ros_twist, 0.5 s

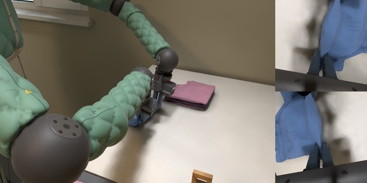R 612 50 42, -1 32 -95, 89 -44 -16, 7. L 667 159 40, -18 1 -98, -88 44 16, 8. Base. Camera 664 -806 622, -7 88 -47, 100 8 0

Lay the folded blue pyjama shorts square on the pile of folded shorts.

right_twist: {linear: {x: -0.018, y: 0.008, z: 0.133}, angular: {x: -0.03, y: -0.04, z: 0.00}}
right_gripper: {position: 0.006}
left_twist: {linear: {x: -0.018, y: 0.008, z: 0.133}, angular: {x: -0.03, y: -0.06, z: 0.00}}
left_gripper: {position: 0.007}
cmd_vel: {linear: {x: 0.000, y: 0.000}, angular: {z: 0.000}}
